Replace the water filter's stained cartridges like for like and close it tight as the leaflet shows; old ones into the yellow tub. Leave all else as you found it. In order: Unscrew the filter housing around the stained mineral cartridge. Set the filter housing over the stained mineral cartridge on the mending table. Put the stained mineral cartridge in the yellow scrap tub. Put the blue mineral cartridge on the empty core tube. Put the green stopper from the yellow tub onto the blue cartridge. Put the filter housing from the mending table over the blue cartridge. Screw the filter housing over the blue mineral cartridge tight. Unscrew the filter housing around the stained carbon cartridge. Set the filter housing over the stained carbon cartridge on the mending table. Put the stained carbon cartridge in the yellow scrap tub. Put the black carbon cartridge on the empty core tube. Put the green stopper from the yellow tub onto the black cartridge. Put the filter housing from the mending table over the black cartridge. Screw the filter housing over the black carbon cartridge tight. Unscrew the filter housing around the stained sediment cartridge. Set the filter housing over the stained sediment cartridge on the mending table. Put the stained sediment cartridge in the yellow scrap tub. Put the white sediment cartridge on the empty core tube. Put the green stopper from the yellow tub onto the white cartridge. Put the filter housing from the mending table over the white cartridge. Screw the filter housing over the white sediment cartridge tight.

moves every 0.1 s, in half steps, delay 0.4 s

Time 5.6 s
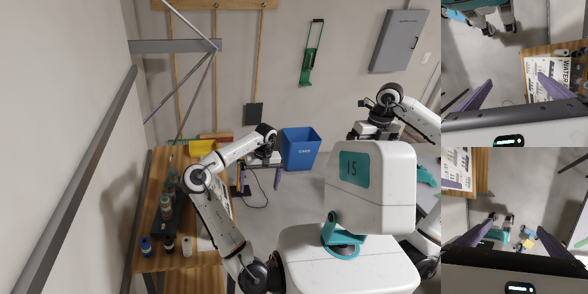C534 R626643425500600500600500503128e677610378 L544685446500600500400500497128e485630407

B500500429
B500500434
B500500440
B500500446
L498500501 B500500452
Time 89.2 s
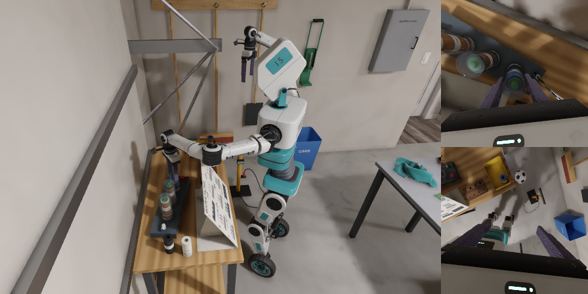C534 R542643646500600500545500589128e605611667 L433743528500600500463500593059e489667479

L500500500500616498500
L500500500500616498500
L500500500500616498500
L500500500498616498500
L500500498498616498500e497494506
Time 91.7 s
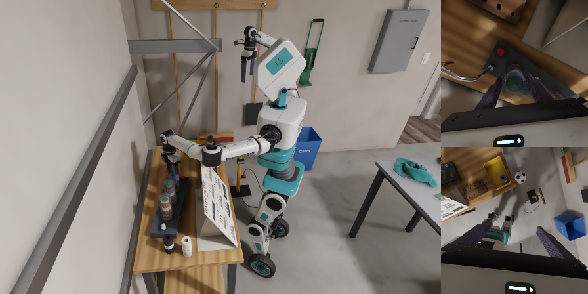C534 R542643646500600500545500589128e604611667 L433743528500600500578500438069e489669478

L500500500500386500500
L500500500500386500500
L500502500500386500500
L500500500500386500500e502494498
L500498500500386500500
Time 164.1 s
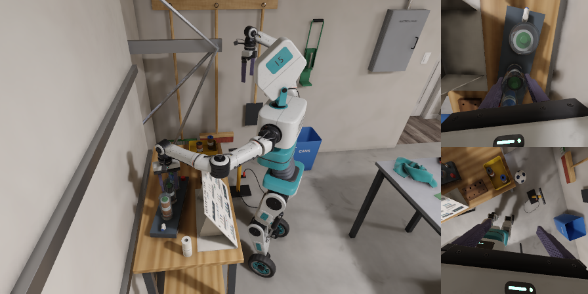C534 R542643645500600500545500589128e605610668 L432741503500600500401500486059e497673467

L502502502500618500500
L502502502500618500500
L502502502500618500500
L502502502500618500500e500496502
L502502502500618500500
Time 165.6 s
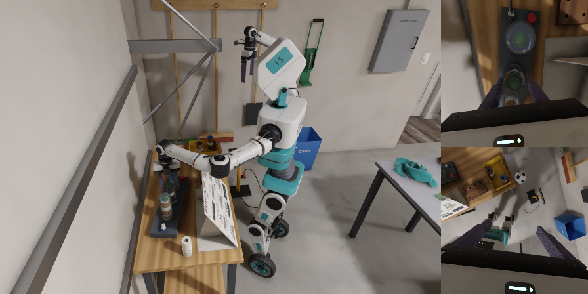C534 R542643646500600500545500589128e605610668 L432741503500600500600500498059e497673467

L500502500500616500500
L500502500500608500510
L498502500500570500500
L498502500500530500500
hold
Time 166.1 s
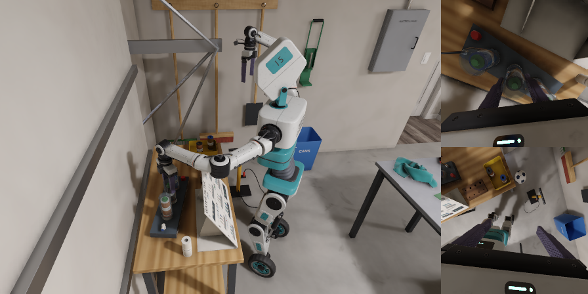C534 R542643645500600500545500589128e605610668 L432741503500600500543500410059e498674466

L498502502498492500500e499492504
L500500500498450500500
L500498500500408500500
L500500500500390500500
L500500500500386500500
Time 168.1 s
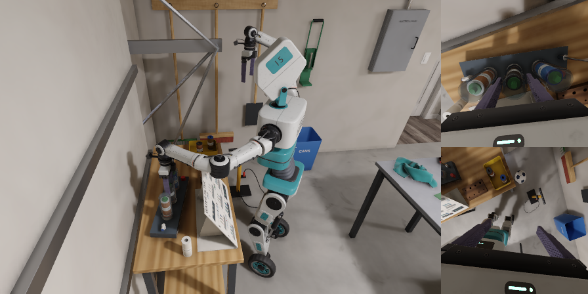C534 R542642646500600500545500589128e605610668 L432742503500600500484500599069e497673467

L500500500500386500500
L500500500500386500500e500494502
L500500498500392500479
L500500500500424500500
L500500500500460500500
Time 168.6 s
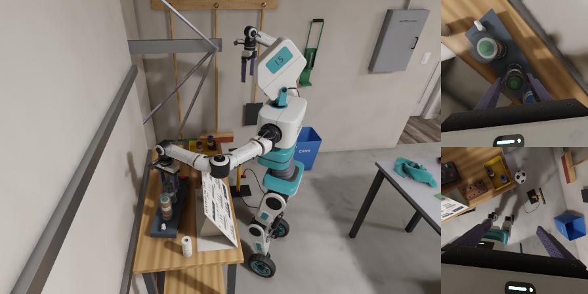C534 R542643646500600500545500589128e605610668 L432742503500600500405500532069e497674467

L500500500500484500500
hold
hold
hold
hold
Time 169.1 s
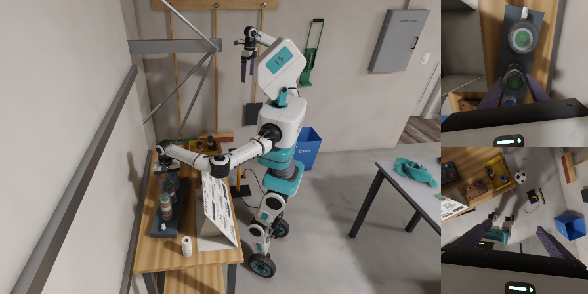C534 R542643646500600500545500589128e605610668 L432742503499600500404500473059e498673467

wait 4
L502502500500550500500
L502502500500598500500
L502502500500614500500
L502502500500616500500
L500502500500616500500e500496502
L500502500500616500500
L500502500500616500500
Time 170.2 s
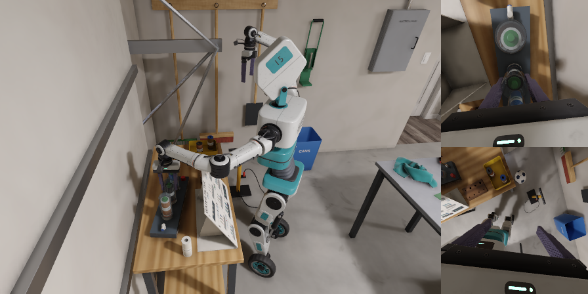C534 R542643646500600500545500589128e605610668 L432742503499600500402499519058e498673466

L500502500500616500500
L500502500500616500500
L500502500500616500500
L500502500500616500500
Re500502500 L500502500500616500500e500494502
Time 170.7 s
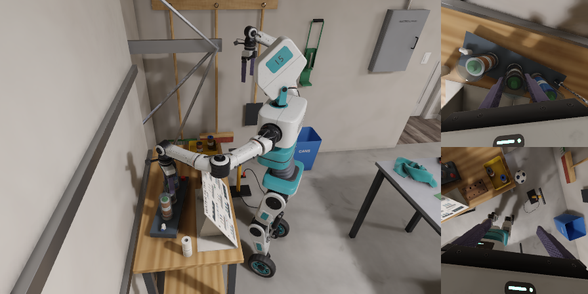C534 R542643646500600500545500589128e605609668 L432742503500600500472499596058e498673466

L500502502500616500500
L500502502500616500500
L500502502500618500500
L500502502500618500500
L502502502500616500500
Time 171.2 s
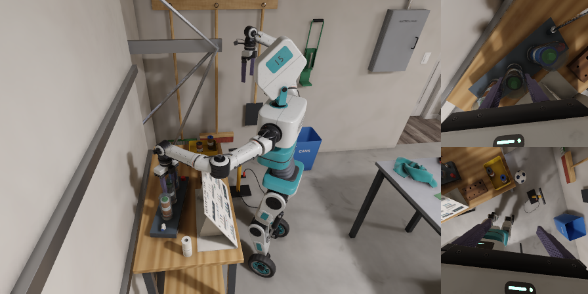C534 R542643646500600500545500589128e605610668 L432742503500600500573500568058e497673467

L502502502500616500500
L502502502500616500500
Re500502500 L502502502500616500500e500494500
L502502502500616500500
L502502502500608500510
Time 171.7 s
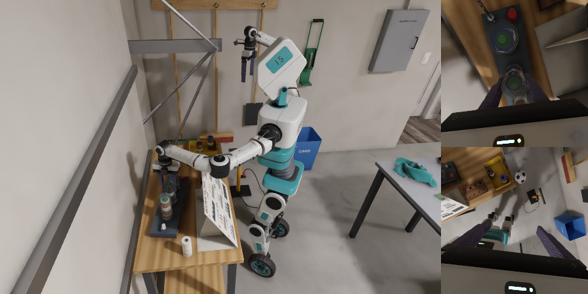C534 R542643645500600500545500589128e605610668 L432742503500600500594500465058e497674467

L502502502500570500500
L502500500500530500500
L502500500
L500500500500492500500
L498500500500450500500
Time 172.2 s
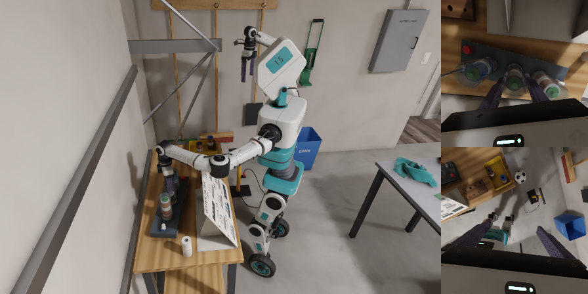C534 R542643645500600500545500589128e605610668 L431742503500600500519500402058e497673467

L500500500500408500500
L500500500500390500500
L500500500500386500500
L500500500500386500500e502494502
L500500500500386500500
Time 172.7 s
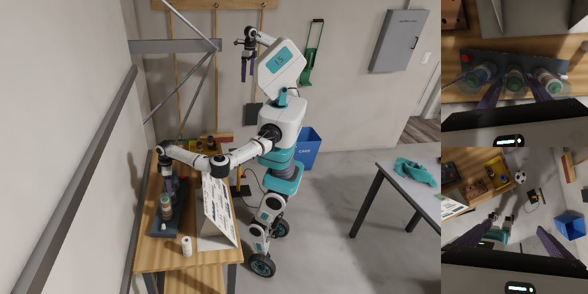C534 R542643646500600500545500589128e605610668 L432742503500600500537500407068e497674467

L500498500500386500500
L500500500500386500500
L500500500500386502500
L500500500500386502500
L500500500500386500500
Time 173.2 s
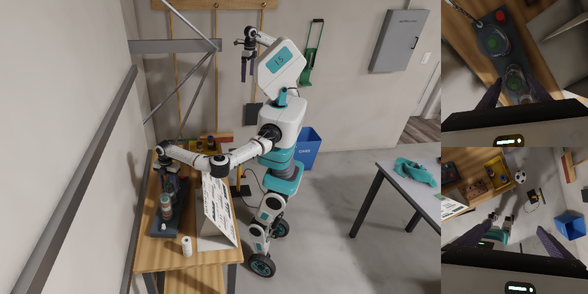C534 R542643646500600500545500589128e605610668 L432742503500600500599500488068e497673467

L500500500500384500500e500494502
L500500500500384500500
L500500500500386500500
L500502500500386500500
L500500500500386500500
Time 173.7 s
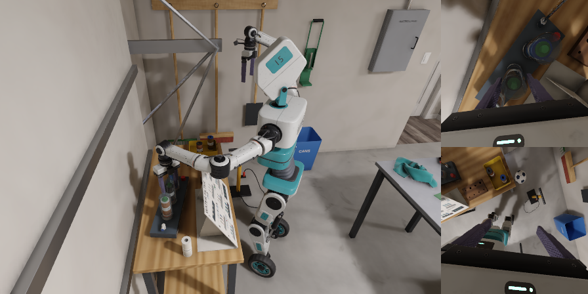C534 R542643646500600500545500589128e605609668 L432742503500600500557500582068e497673467

L500500500500386500500
Re500502500 L500500500500386500500e500494500
L500500500498386500500
L500498500498386500500
L500500500500386500500
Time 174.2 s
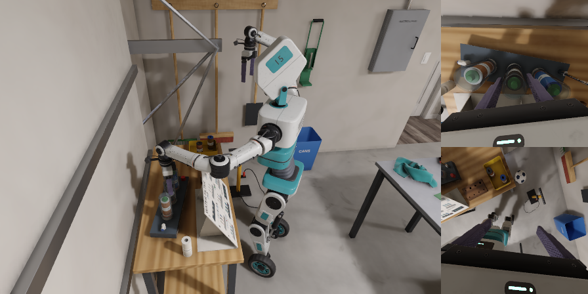C534 R542643646500600500545500589128e605609668 L432742503500600500453500588068e498674466

L500500500500392500479
L500500500500424500500
L500500500500460500500
L500500500500484500500
hold
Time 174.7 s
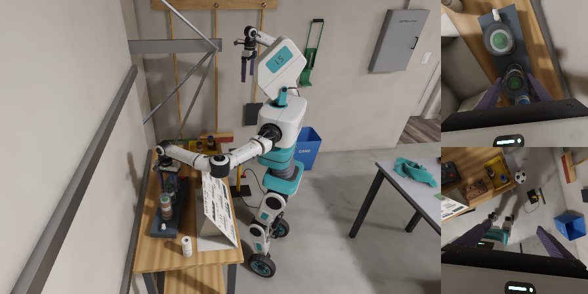C534 R542643646500600500545500589128e605609668 L432742503500600500400500500068e497673467

hold
hold
hold
L502500500500550500500
L502502500500598500500
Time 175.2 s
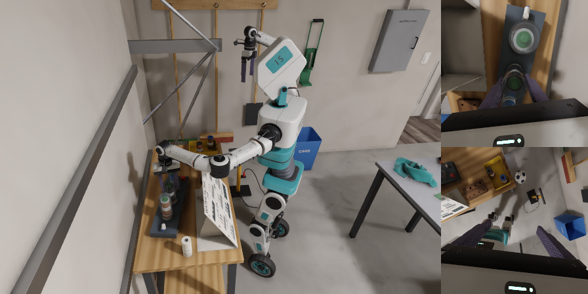C534 R542643646500600500545500589128e605609668 L432742503500600500404500472058e497674467

Re500502500 L502502500500616500500e500494500
L502502500500616500500
L502502500500616500500
L502502500500618500500
L502502500500618500500
L502502500500616500500
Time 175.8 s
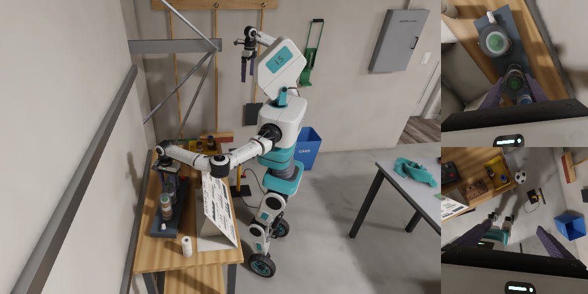C534 R542643646500600500545500589128e605610668 L432742503500600500413500549058e497673467

L502502500500616500500
L502502500500618500500
Re500502500 L502502500500618500500e500494502
L502502500500618500500
L502502500500618498500
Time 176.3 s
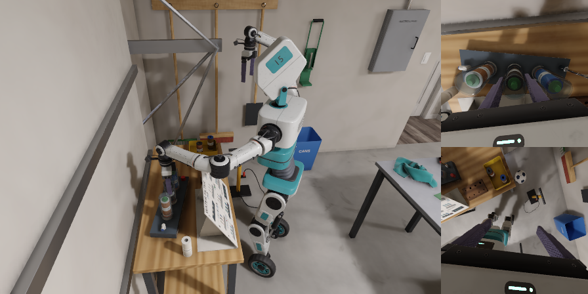C534 R542643645500600500545500589128e605610668 L432742503500600500504500600058e498674466

L502502500500616498500
L502502500500616498500
L502502500500616498500
L502502500500616498500
L502502500500616498500
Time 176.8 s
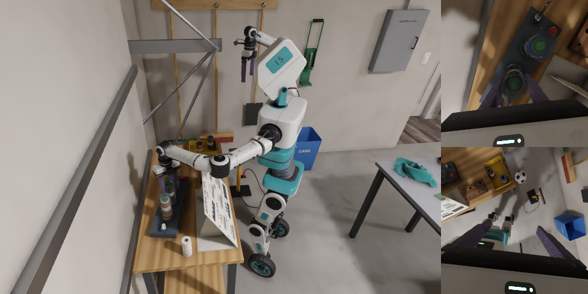C534 R542643645500600500545500589128e605610668 L432743503500600500591500540058e498674466

L502502500500616500500e500496502
L502502500500616500500
L502502500500616500500
L502502500500608500510
L502500500500570500500
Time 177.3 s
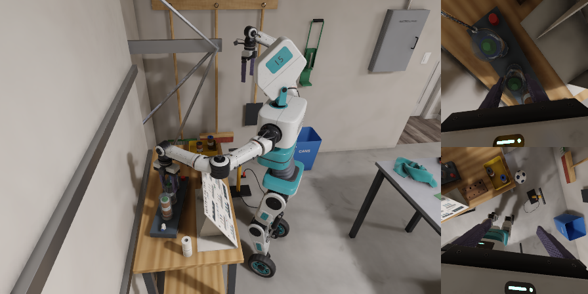C534 R542643646500600500545500589128e605610668 L432743503500600500577500437058e498674466

L502500500500528500500
hold
L500500500500492500500
L498500500500452500500
L498500502500408500500
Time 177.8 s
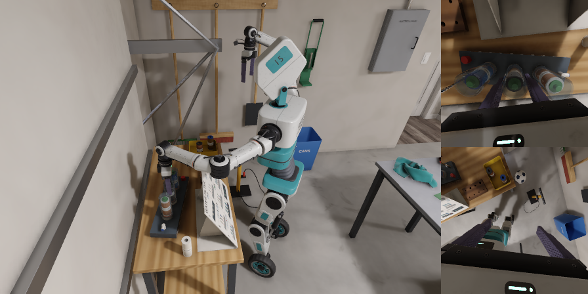C534 R542643646500600500545500589128e605610668 L432743503500600500512500401064e498674466

Re500502500 L500500500500390500500e500494502
L500500500500386500500
L500498500500386500500
L500500500500386500500
L500500500500386500500
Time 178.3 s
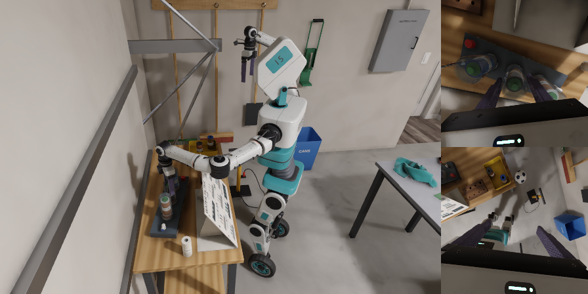C534 R542643646500600500545500589128e605610668 L432743503500600500564500423068e497674467

L500500500500386500500
L500500500500384500500
Re500502500 L500500500500384500500e500494500
L500500500500386500500
L500500500500386500500
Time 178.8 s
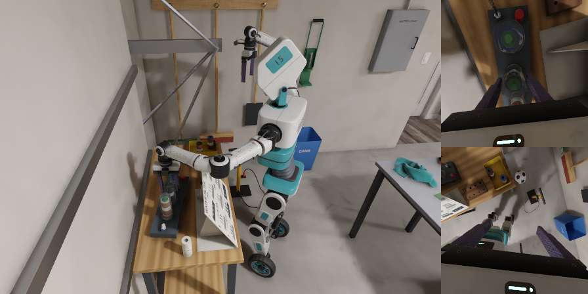C534 R542643646500600500545500589128e605610668 L432743503500600500598500520068e497674467

L500502500500386500500
L500500500498386500500
L500498500498386500500
L500500500500386500500e502496500
L500502500500386500500
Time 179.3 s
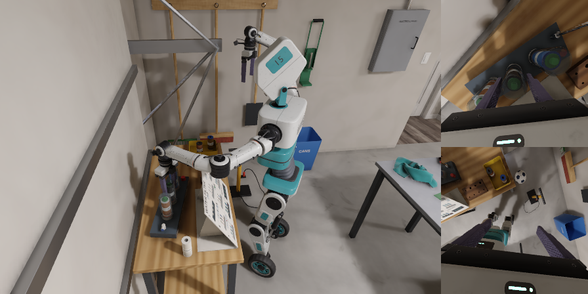C534 R542643646500600500545500589128e605610668 L432743503500600501527499596068e498674466

L500500500500386502500
L500500500500386500500
L500500500500386500500
L500500500500386500500
Re500502500 L500500500498392500479e498494502
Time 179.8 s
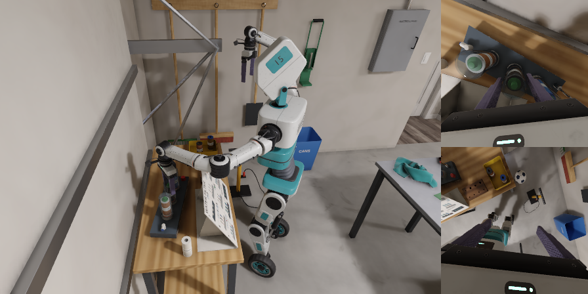C534 R542643645500600500545500589128e605610668 L432743503500600500427500569068e498674466

L500500500500424500500
L500498500500460500500
L500500498500484498500
hold
L502500500
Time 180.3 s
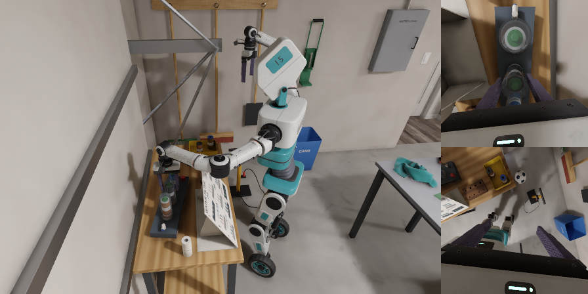C534 R542643646500600500545500589128e605610668 L432743503499600500402499480060e498673466

hold
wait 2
L502500498500546498500
L502500498500592498500
L502500498500606498500
L502500500500606498500
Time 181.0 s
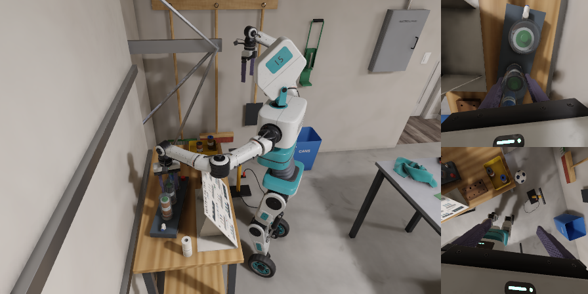C534 R542643646500600500545500589128e604610668 L431743503499600500404499473059e497673467

L502500500500606498500
L500500500500608500500e500496502
L500500500500608500500
L500500500500608500500
L500500500500608500500
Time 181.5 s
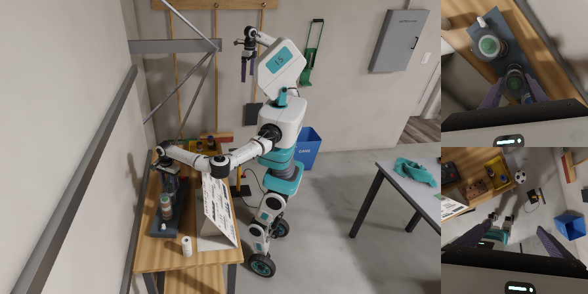C534 R542643645500600500545500589128e604610668 L432743503499600500421499562059e498674466

L500500500500608500500
L500500500500606500500
L500500500500606500500e499496504
L500500502500608500500
L500500502500608500500
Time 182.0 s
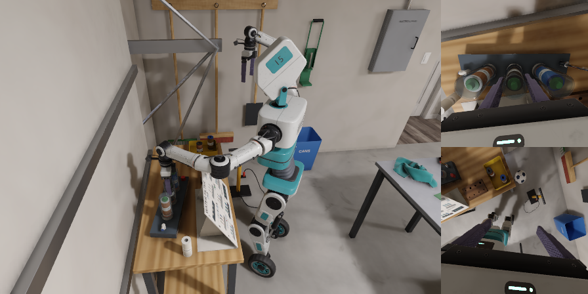C534 R542643645500600500545500589128e605610668 L432743503500600501512499599059e498674466

L500500502500608500500
L500500502500608500500
L500500502500608500500
Re500502500 L502500502500608500500e500494502
L502500502500608500500
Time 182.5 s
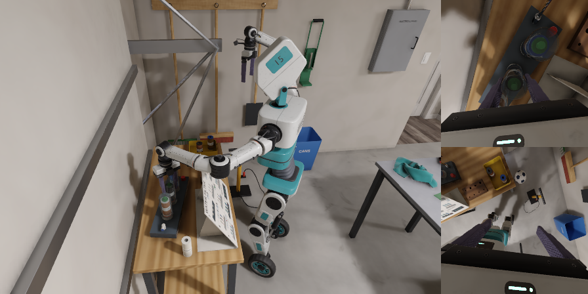C534 R542643645500600500545500589128e605610668 L432743503500600500591500542059e498674466

L502500502500604500500
L502500502500588500500
L502500502500568500500
L502500502500546500500
L502500502500530500500
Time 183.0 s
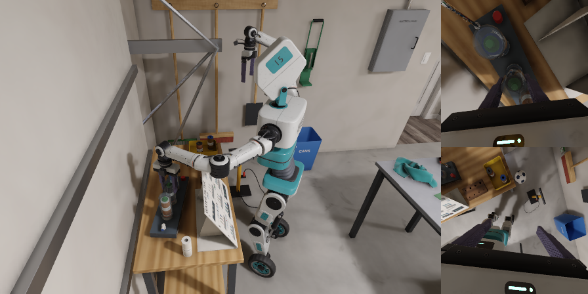C534 R542643645500600500545500589128e604610668 L432743503500600500584500445059e497674467

L502500502500524500500
L502500502500524500500
L502500502500524500500
L504500503500526500500
L502500500500528500500
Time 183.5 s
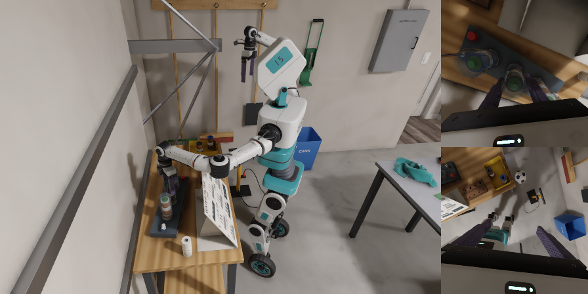C534 R542643645500600500545500589128e604610668 L431743503500600500555500416059e497674467

L500500500500496500500
hold
hold
hold
hold
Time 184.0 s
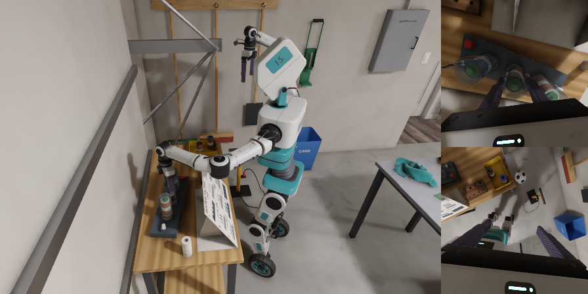C534 R542643646500600500545500589128e604610668 L432743503500600500546500411058e497674467

L500500500500508500500
L500500500500516500524
L500500500500516500500
L500500500500514500500
hold
hold
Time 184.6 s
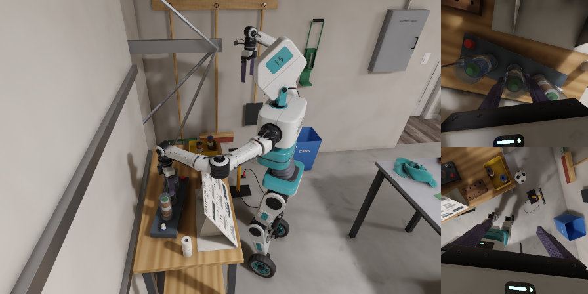C534 R542643646500600500545500589128e604610668 L432743503500600500544500410058e497674467

hold
hold
hold
hold
L500476500
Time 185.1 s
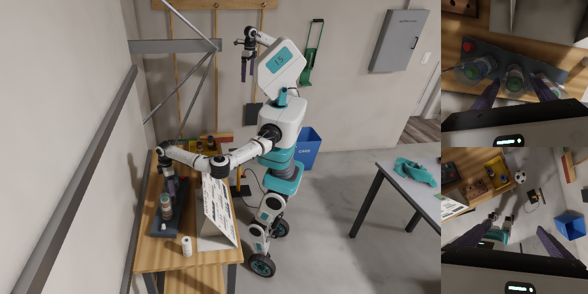C534 R542643646500600500545500589128e604610668 L432743503500600500539500408082e497674467

L500448500
L500422500
L499410494
L498428469
L498458441
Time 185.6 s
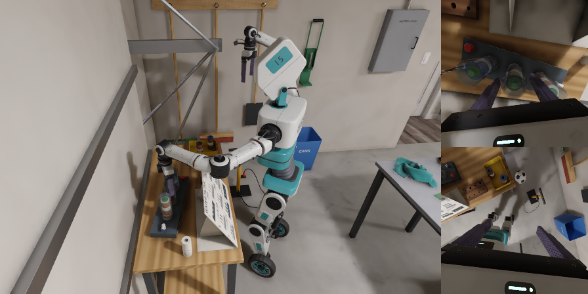C534 R542643645500600500545500589128e604610668 L432738503500600500538500408082e497673466

L496492415
L495516402
L497522419
L498518443
L498508471
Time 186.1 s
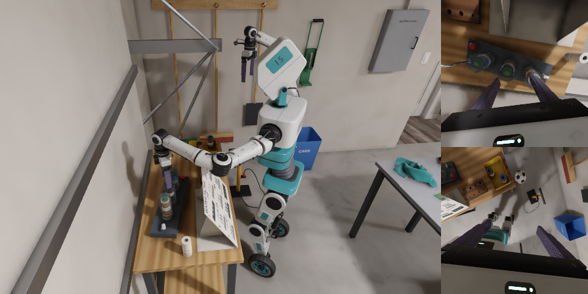C534 R542643646500600500545500589128e604610668 L431723491500600501538501408082e500670464

hold
L500500500
hold
hold
hold
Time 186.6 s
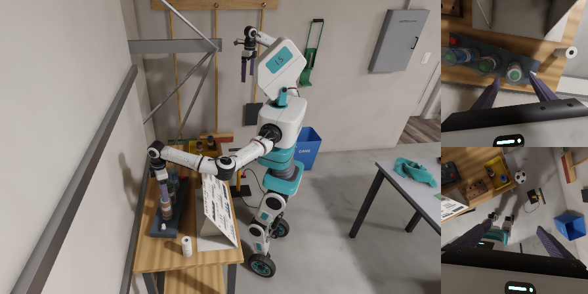C534 R542643646500600500545500589128e604610668 L430727478500600500538500408082e502672462

hold
L500526500
L500554502498502500500
L502570500
L502570500500502500465
L500550500
L500526500
L500510500
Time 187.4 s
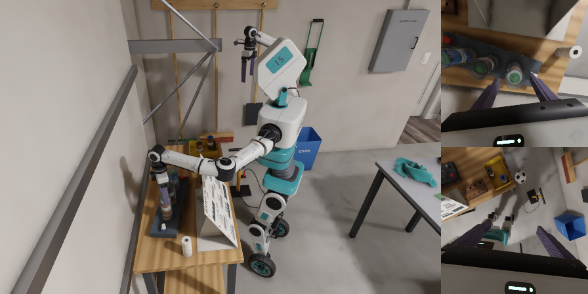C534 R542643646500600500545500589128e604610668 L430736478500600499538499407082e503674461

hold
hold
hold
hold
L500500502500450500500
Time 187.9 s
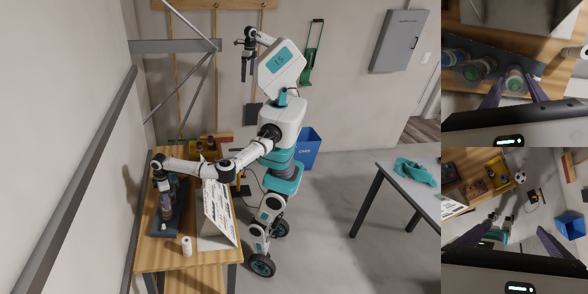C534 R542643645500600500545500589128e604610668 L430744478500600500537500407059e503675461

Re500500500 L500500502500402500500e500492500
L500500502500384500500
L500500500500382500500
L500500500498384500500
L500500500498384500500
L500500500498384500500
L500500500498384500500
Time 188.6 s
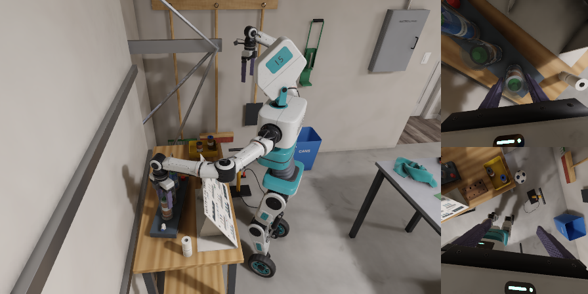C534 R542643645500600500545500589128e604610668 L430744478500600500588500452059e503674461

L500500500498384500500
L500500500498384500500
L500500500498384500500
Re500500500 L500500500498384500500e500494502
L502500500498384498500
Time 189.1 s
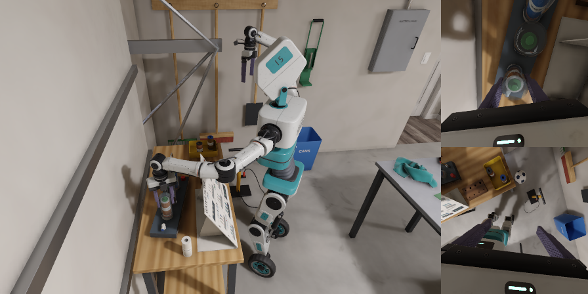C534 R542643645500600500545500589128e604610668 L430743478500600501582500557059e503675461

L502500502498384498500
L502500502500384498500
L502500502500384498500
L502500502500384498500
L502500502500384498500
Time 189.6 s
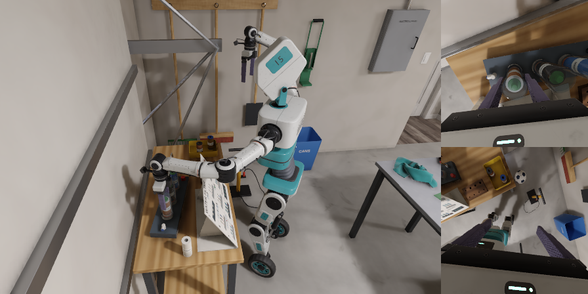C534 R542643645500600500545500589128e604610668 L430743478500600501487499599059e503674460

L502500502500384498500
L500500502500384498500e498494502
L500500502500384498500
L500500502500392500510
L500500502500430500500
